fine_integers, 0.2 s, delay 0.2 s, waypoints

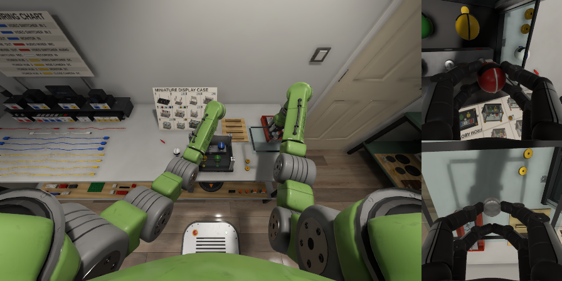R 568 -346 222, 0 0 -100, 0 100 0, 20, tips 18 -17 145, 18 19 146, -18 5 141, -18 -4 141. L 573 64 140, -2 35 -94, -2 94 35, 26, tips 19 20 146, 18 -22 146, -18 -23 146, -18 21 146. Base. Head 0 55. Camera 108 -2 818, 57 0 -82, 0 -100 0
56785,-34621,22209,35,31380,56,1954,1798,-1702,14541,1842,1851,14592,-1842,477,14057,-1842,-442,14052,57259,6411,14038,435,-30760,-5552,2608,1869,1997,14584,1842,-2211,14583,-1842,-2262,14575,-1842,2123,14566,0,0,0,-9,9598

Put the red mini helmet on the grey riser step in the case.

56770,-34659,22312,-7,31424,-4,492,1811,1799,12535,1942,-3144,10895,-1842,-2767,11648,-1842,2729,11605,57302,6391,12418,424,-30874,-5465,1170,1875,860,14141,1842,-311,13879,-1842,-444,13930,-1842,503,13994,-36,40,7,-28,9596
